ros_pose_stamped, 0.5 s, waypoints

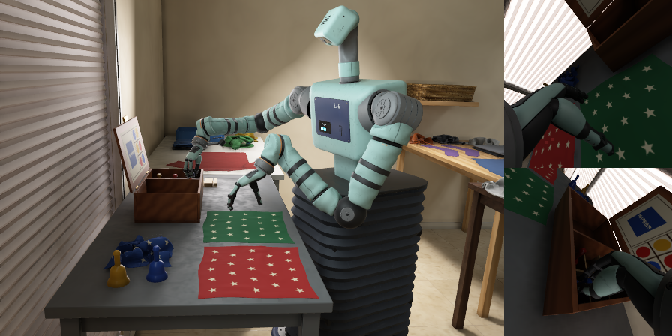R 461 -380 80, 0 0 -100, 84 54 0, 5, tips 13 32 105, 18 49 104, 3 48 104. L 405 -2 80, 0 0 -100, -100 0 0, 81, tips 13 10 103, 18 -89 104, 3 -89 105. Base. Camera 874 1062 478, -40 -88 -24, -91 41 3
right_pose: {position: {x: 0.4606, y: -0.3803, z: 0.0799}, orientation: {x: 0.480, y: 0.877, z: -0.001, w: 0.001}}
right_gripper: {position: 0.0046}
right_thumb: {thumb_x: 0.0127, thumb_y: 0.0316, thumb_z: 0.1050}
right_index: {index_x: 0.0184, index_y: 0.0491, index_z: 0.1043}
right_middle: {middle_x: 0.0030, middle_y: 0.0484, middle_z: 0.1036}
left_pose: {position: {x: 0.4049, y: -0.0020, z: 0.0803}, orientation: {x: -0.707, y: 0.707, z: 0.003, w: 0.001}}
left_gripper: {position: 0.0806}
left_thumb: {thumb_x: 0.0127, thumb_y: 0.0103, thumb_z: 0.1033}
left_index: {index_x: 0.0178, index_y: -0.0890, index_z: 0.1043}
left_middle: {middle_x: 0.0035, middle_y: -0.0895, middle_z: 0.1053}
base: {forward: 0.0000, left: 0.0000, turn_left: 0.000}

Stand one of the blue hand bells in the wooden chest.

right_pose: {position: {x: 0.4609, y: -0.3795, z: 0.0748}, orientation: {x: 0.480, y: 0.877, z: -0.001, w: 0.001}}
right_gripper: {position: 0.0000}
right_thumb: {thumb_x: 0.0120, thumb_y: 0.0389, thumb_z: 0.1025}
right_index: {index_x: 0.0181, index_y: 0.0446, index_z: 0.1028}
right_middle: {middle_x: 0.0034, middle_y: 0.0443, middle_z: 0.1018}
left_pose: {position: {x: 0.4049, y: -0.0019, z: 0.0804}, orientation: {x: -0.707, y: 0.707, z: 0.003, w: 0.001}}
